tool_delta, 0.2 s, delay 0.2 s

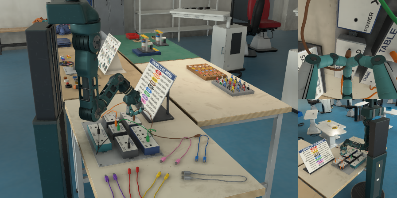R -85 833 1826, 6 98 20, -100 6 2, 0, tips 0 -9 137, 4 2 136, -8 5 137. Base. Camera 1744, 0 37 93, 100 0 0

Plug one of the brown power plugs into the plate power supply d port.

R500500502500500500500t500511492i490494491m512493490
